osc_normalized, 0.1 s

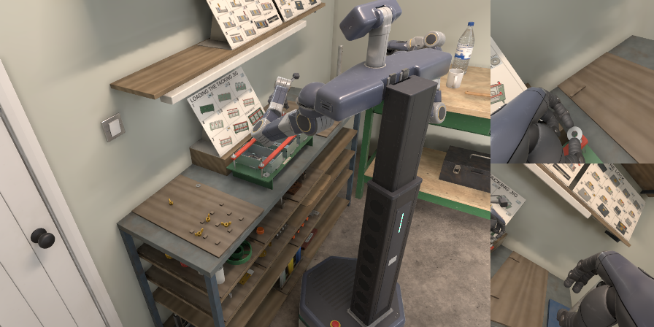R 331 -430 398, 47 13 -88, 85 22 48, 30, tips 15 24 125, 24 69 125, 6 69 125, -10 40 66, -21 40 59. L 629 -85 174, 1 -40 -92, -100 -4 0, 7, tips 17 -31 107, 18 -61 109, 7 -45 63, -10 -43 56, -22 -41 51. Base. Camera -739 981 1038, 71 -42 -57, -55 -83 -7

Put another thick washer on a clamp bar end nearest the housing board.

[0.000, 0.000, 0.000, 0.000, 0.000, 0.000, 0.37, 0.000, 0.000, 0.000, 0.000, 0.000, 0.000, 0.000, 0.000, 0.000, 0.000, 0.000, 0.000, 0.000, 0.000, 0.000, 0.003, -0.005, -0.022, 0.000, 0.000, 0.000, 1.00, 0.000, 0.000, 0.000, 0.000, 0.000, 0.000, 0.000, 0.000, 0.000, 0.000, 0.000, 0.000, 0.000, 0.000, 0.000, 0.000, 0.000, 0.000]
